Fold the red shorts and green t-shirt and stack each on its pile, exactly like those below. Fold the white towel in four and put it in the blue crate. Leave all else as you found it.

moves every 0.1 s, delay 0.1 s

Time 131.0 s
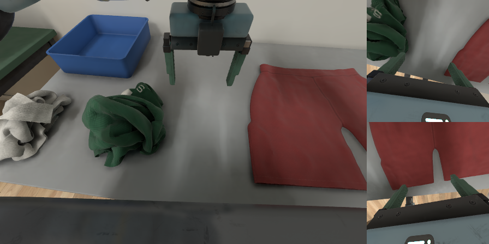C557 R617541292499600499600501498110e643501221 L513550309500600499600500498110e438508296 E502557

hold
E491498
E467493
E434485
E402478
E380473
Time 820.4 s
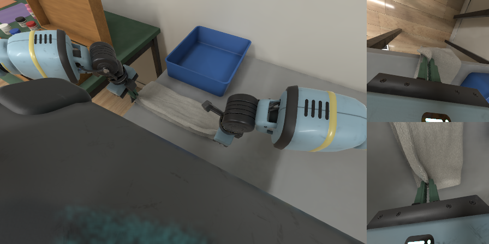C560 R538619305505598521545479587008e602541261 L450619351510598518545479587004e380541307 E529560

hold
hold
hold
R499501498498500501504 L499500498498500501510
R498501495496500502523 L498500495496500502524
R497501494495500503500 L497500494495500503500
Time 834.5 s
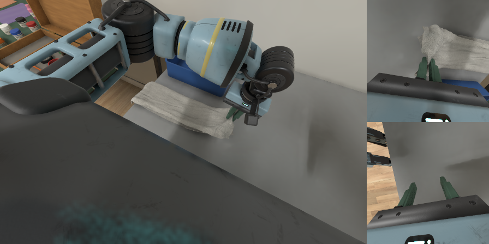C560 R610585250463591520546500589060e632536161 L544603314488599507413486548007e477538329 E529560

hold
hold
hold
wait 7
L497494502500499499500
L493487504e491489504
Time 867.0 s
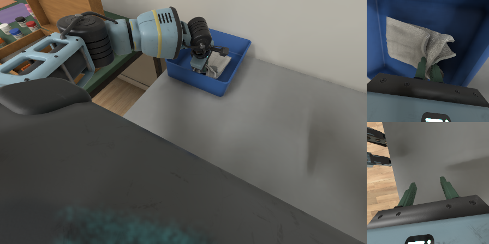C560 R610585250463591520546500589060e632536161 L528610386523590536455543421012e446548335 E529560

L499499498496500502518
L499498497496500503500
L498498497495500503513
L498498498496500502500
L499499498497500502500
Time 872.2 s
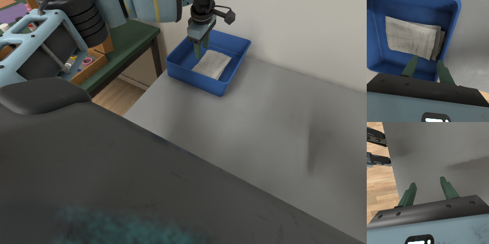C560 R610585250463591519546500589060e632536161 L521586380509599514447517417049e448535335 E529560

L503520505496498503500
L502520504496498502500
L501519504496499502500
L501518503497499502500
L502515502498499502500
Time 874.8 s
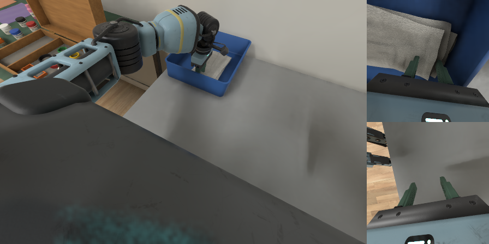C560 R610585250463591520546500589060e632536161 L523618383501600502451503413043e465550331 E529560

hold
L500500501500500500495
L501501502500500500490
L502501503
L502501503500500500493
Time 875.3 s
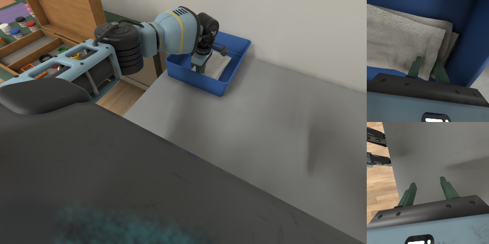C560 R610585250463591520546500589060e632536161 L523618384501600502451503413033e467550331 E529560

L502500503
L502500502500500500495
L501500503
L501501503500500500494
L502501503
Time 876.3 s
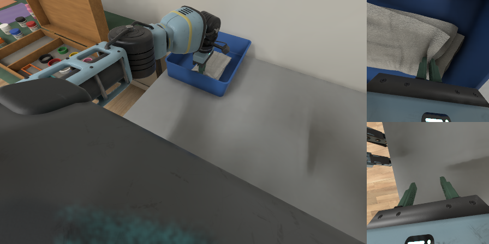C560 R610585250463591520546500589060e632536161 L525618387502600502451503413008e475550328 E529560

hold
hold
hold
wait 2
L500498500
L500494500
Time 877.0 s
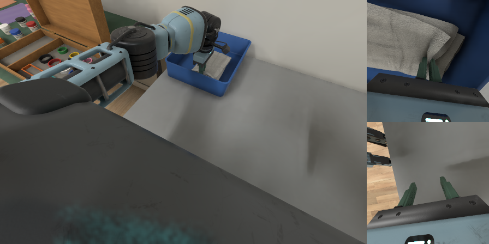C560 R610585250463591520546500589060e632536161 L525618388502600502451503413008e476550328 E529560

L500492500501500500500
L499492499501500499500
L499493498501500499500
L499493498501500499500
L500495498502500499500
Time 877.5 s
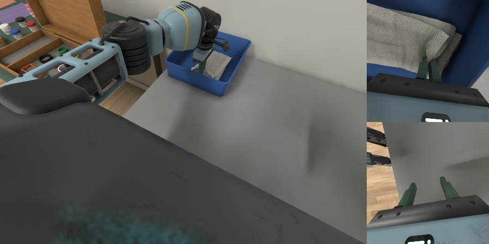C560 R610585250463591520546500589060e632536161 L525614387502600504451505413007e469548331 E529560

L499496497502500499500
L498497495502500499500
L497497494502500498500
L496498494502500498500e483495506
L497498494
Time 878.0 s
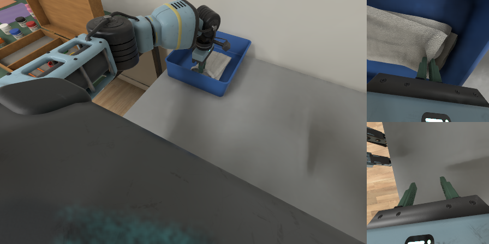C560 R610585250463591520546500589060e632536161 L524612385505600508451509413007e462547333 E529560

L497499493501500499500
L498499494
L498499497
hold
L500500500501500500500
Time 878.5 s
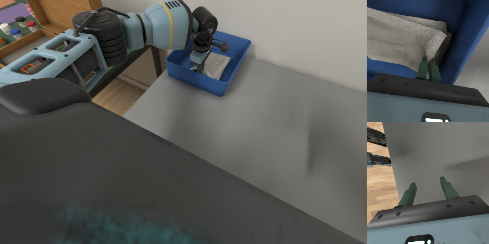C560 R610585250463591520546500589060e632536161 L522612382506599510451512413007e456546334 E529560

hold
hold
hold
hold
L499503500499500501500
L499505501497500501500
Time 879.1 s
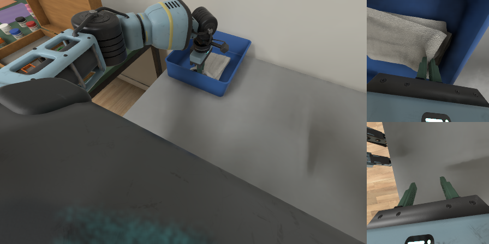C560 R610585250463591520546500589060e632536161 L522612382506599511451512414007e456546334 E529560

L499507501496500502500
L498507500496500502500
L498507500497500502500
L498505500498500502500
L499503500
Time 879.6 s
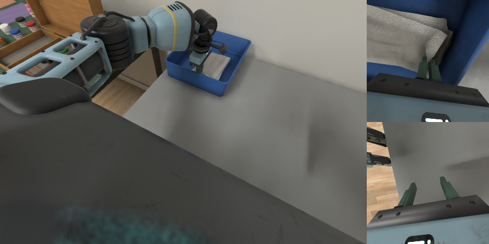C560 R610585250463591520546500589060e632536161 L521615382503600505451505413007e460548333 E529560

L499501500499500501500
hold
hold
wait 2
L499499499499500500510
L498499497498500501523
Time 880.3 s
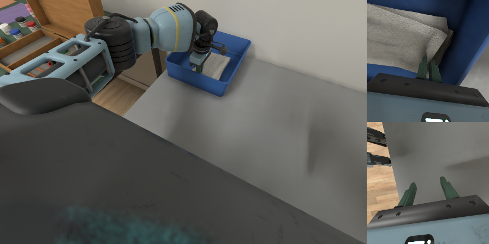C560 R610585250463591520546500589060e632536161 L521616382501600503451503413007e461548333 E529560

L498499496498500501500
L499499496498500501500
L499499498
hold
L499495500
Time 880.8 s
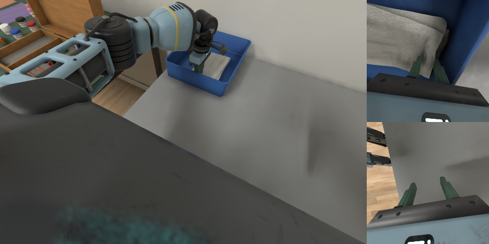C560 R610585250463591520546500589060e632536161 L520615381500600500451500413030e461548333 E529560

L499490500
L500487500
L500486500
L500484500501500500500
L500483500
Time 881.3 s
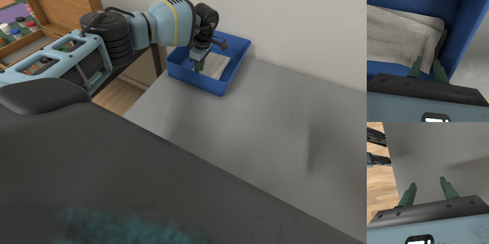C560 R610585250463591520546500589060e632536161 L520610381500600500451500413030e460545333 E529560

L500482500501500499500
L500481499502500498503
L499481499502500499500
L499482499502500499505
L500481499503501498500
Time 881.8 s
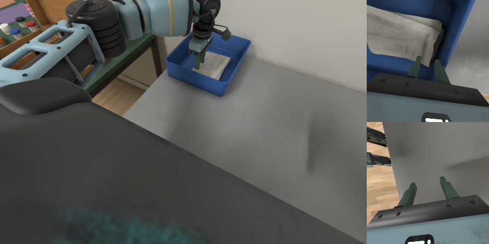C560 R610585250463591520546500589060e632536161 L520599380502600503451504413038e455539335 E529560

L499482499503501498505
L499482499503501498500
L499483499503501498505
L500484499503501498500
L499485499503501498504
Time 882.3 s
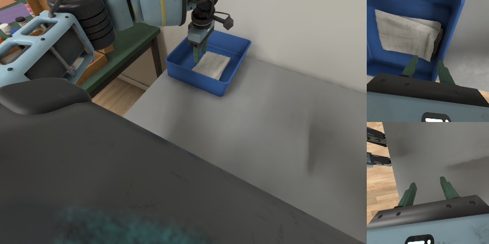C560 R610585250463591520546500589060e632536161 L520589380506599509449511414049e450535335 E529560

L499486498503501498500
L499488498502501499503
L499489499502501499500
L500491499
L500495499501500499500
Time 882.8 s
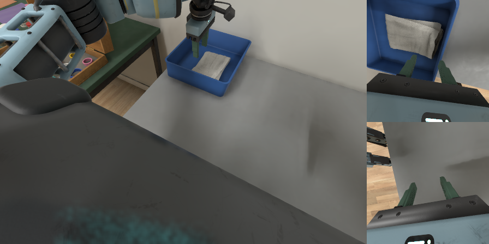C560 R610585250463591520546500589060e632536161 L519583379509599514448516416055e446532335 E529560

L500499500
hold
hold
L497498495500502501503
L494496490500504501505
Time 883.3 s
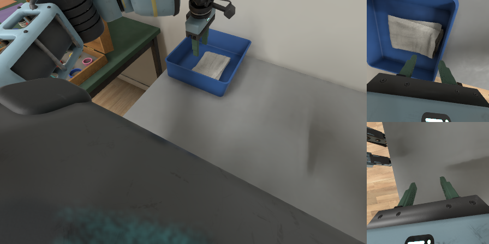C560 R610585250463591520546500589060e632536161 L519581379509598515448517416055e445531335 E529560

L491494487500505500500
L490493486499505500503
L489492484499506501500
L488492483499507501503
L487493482499507500500
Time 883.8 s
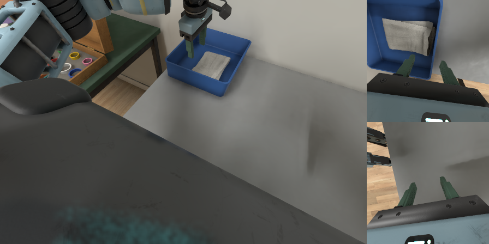C560 R610585250463591520546500589060e632536161 L514578371510599513439516422067e436530335 E529560

L486493481499507500504
L486494480499508501500
L486495480499508501500e483495497
L485497479499509502500
L484497479498509502504
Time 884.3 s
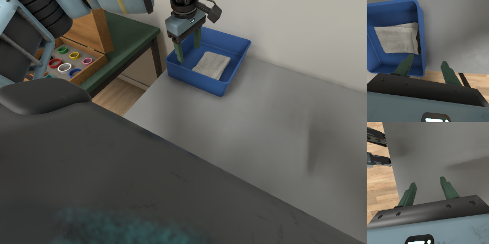C560 R610585250463591520546500589060e632536161 L507574361511599511430515430070e428529334 E529560

L484498480498510502500
L484498480498510503500
L484499480498510503500
L484499481498510503500
L485499482498510503500
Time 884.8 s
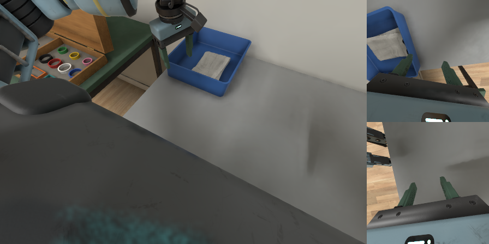C560 R610585250463591520546500589060e632536161 L497573348507600505416509446074e418529331 E529560

L486499482498510503504
L486500484499509503500
L487500485499508503505
L487499486498508503500
L488499487498507502500e490498496
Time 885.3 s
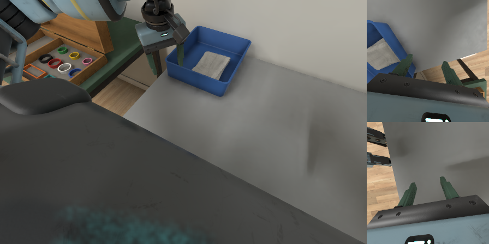C560 R610585250463591520546500589060e632536161 L490573339503600502408503462074e412529329 E529560

L490500489499506502500e493497497
L492501491499505502500e496499498
L496500495e498500499
L499499499500501500500
hold
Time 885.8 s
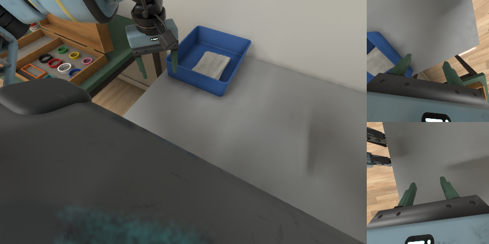C560 R610585250463591520546500589060e632536161 L486572334500600500405500470079e410528328 E529560

hold
E499499
E485494
E459485
E426474
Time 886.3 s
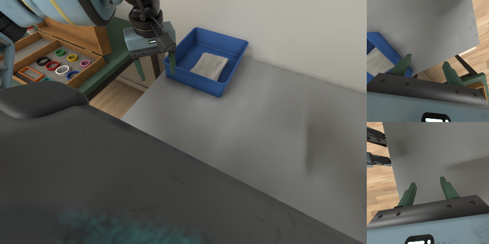C559 R610585253462591518543500590060e634536165 L482573333500600500406500467079e407528325 E527559

E395463
E371453
E356448
E351446
E359449
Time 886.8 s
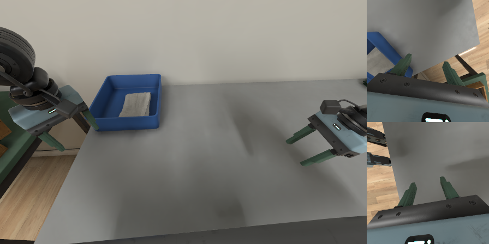C546 R578590307459591493482500598060e649541250 L428577298500600500443500418079e371533246 E491547

E377456
E405466
E439478
hold
hold
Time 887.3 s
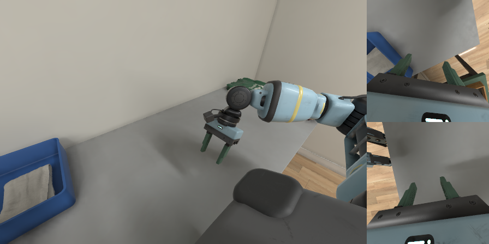C535 R525594332469591472432500573060e615545322 L403582243500600500496500400079e383537169 E458535

hold
hold
hold
hold
hold
